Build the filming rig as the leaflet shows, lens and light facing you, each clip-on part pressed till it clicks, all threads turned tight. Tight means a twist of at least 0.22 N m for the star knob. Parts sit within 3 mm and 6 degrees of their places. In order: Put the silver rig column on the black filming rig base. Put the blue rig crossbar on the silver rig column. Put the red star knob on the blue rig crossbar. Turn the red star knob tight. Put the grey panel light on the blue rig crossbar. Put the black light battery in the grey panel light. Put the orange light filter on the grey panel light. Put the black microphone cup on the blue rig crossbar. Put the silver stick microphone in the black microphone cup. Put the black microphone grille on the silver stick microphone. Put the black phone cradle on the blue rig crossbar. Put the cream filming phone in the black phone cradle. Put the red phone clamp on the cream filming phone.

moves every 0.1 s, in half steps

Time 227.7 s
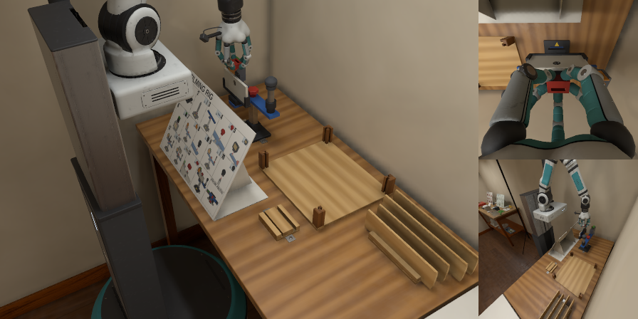C540 R491680587502600502542497591029t500479645i520494645m514521647r488516645l476493647e454532542

R502522494492500506500t499510495i487510492m486481487r508490494l523508487
Rt499509496i488510493m487482488r507491495l522507488
R498498496t499509495m486480486l522507487
Rt499509495
hold
hold
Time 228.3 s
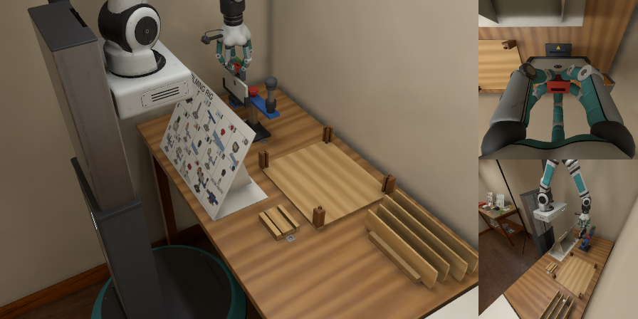C540 R492682587500600500542500591029t500479645i520494646m514521647r488517645l476493647e456534545

hold
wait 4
R498500496t499509496i488510493m486479486l522508487
R498504496502498496500
R496508494504496492500
R496508496
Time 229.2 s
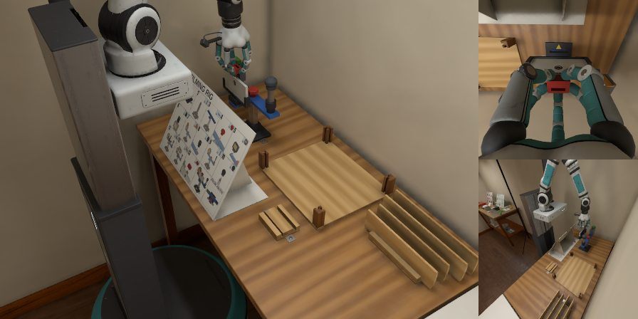C540 R491684586504600501540497591029t500478645i520494646m514521647r488517645l476493647e456534545

R498508498
R500510498
R500510496
R500510496
R500510496
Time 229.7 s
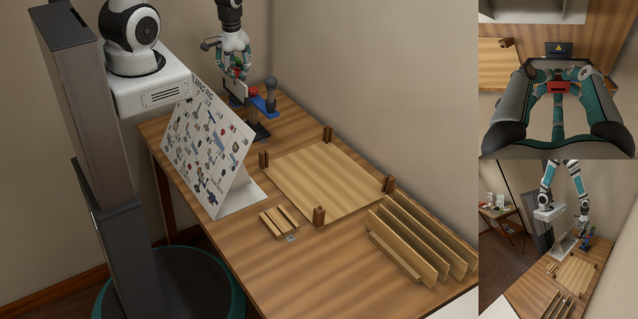C540 R491687587504600502540497591029t500478645i520494646m514521647r488517645l476493647e458535547

R500510498t499509496i489510493r508491494l523509486
R500508498t499509496
R498508498t499508496m486478485
R498512498t499510495i486511491m484477483r509489493l525509484
R500516498t499512493i484512489m483475481r510487491l527510482
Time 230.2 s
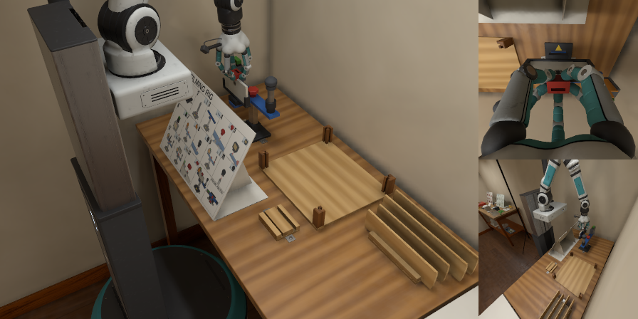C540 R491688587504600502540497591029t500479645i520494646m514521646r488516645l476493646e459536549

R500520498t499514493i481512488m482474481r512485490l529510481
R500522498t500516491i477507485m484477485r513483487l527508485
R500498498
hold
hold
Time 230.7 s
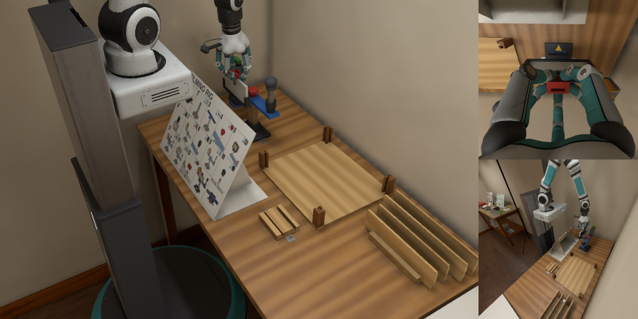C540 R491688587504600501540497591028t500479645i519493645m514521646r488516644l476493646e459536549

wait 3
Rt500509496i487505494m491487493r508490494l516505493
R500498496t500501500i499501500m499499500r501499500l502501500
Rt500499500i501500500m500501500r500501500l499500500
R500498498
R500498498t500499499i500500499m500500499r500500499l500500499
Ri500500499r500500499l500500499
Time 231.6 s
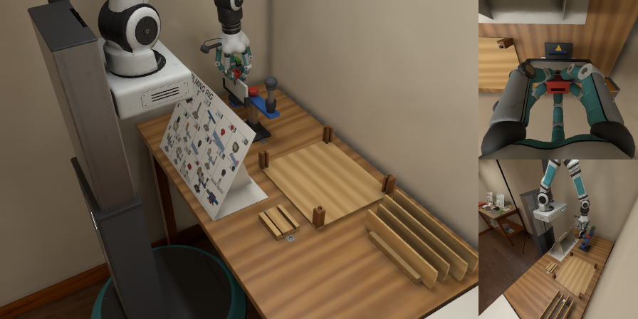C540 R491688587504600501540497591033t500477645i521492645m515523646r487518645l473492647e459536548

Rt500496500i504499500m502503500r498503500l497499500
Rt500492501i509498501m504505500r495507501l494498500
Rt500491501i509498501m505505500r495507501l495498500
Rt500495501m502502500r496505501l498499500
R498494496r498503501
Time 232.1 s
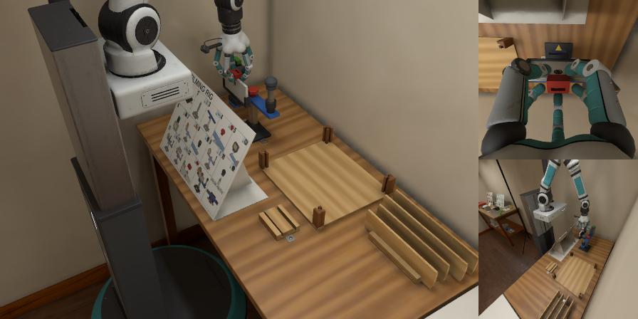C540 R491688587504600502540497591049t500468646i530490646m519528646r481525646l468490646e459536548

R498470496502500500500t500496500i505499500m502502500r497505501l497499500
R498442500504500498500t500492500i508498500m504505500r495507500l493497500
R490426510512496490500t500490500i510497500m506508500r494509500l490496500
R481424525518490486500t500489500i511496500m507509500r493509500l489496500
R469428539518484488500t500489500i511496500m507509500r493509500l489496500
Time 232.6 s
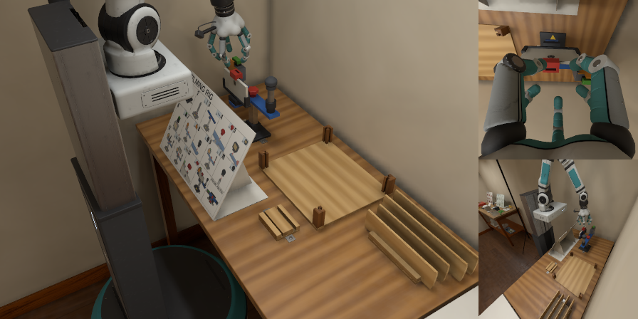C540 R489672591511599512535485593073t500455646i542486646m526536646r474535646l458486647e447529536

R459432545516482492500t500489500i511496500m507509500r493510500l489497500
R451432543510480496500t500489500i511496500m507509500r493510500l489497500
R449432537508480498500t500489500i511496500m507510500r493510500l489496500
R451444527504482500500t500490500i510497500m506509500r494508500l490497500
R460458517502486502500t500494500
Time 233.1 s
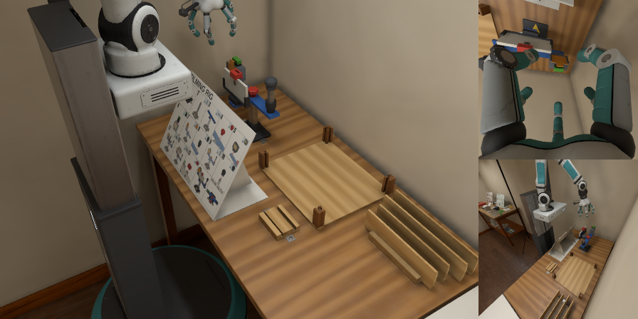C540 R475655602512597521518477596106t500439646i558481646m536549647r464549646l442481647e435525523

R478476511502492502500m502503500
hold
hold
hold
hold
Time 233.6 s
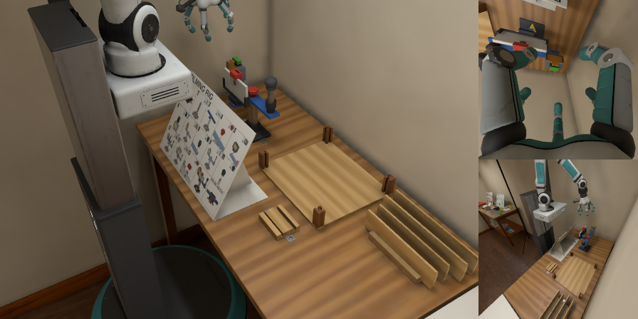C540 R474653603511597522516477596109t500437646i559481646m537551647r463550646l440481647e434525520

hold
hold
hold
hold
hold
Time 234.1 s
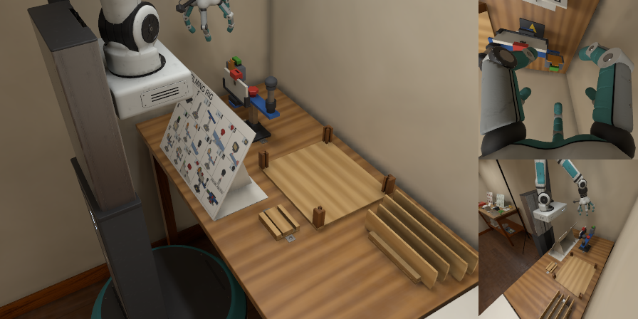C540 R474653603511597522516477596109t500437646i560481646m537551647r463550646l440481647e434525520

hold
hold
hold
hold
hold
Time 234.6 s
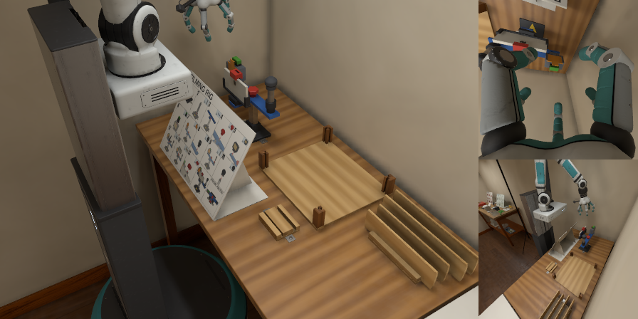C540 R474653603511597522516477596109t500437646i560481646m537551647r463550646l440481647e434525520

done
